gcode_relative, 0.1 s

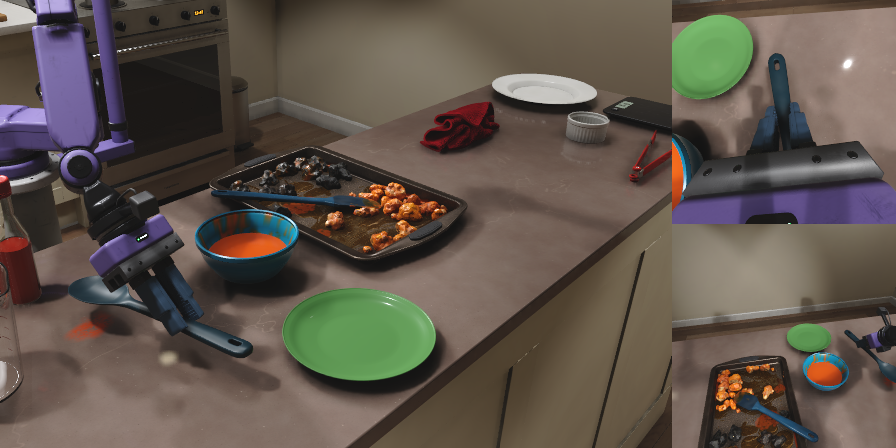R 578 -48 63, 65 14 -74, 21 -98 0, 19. Camera 1194 -430 570, -61 64 -47, 72 69 1

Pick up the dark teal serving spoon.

G91 G1 X0.7 Y24.3 Z13.9 A0.7 B-1.1 C3.9 S0.3
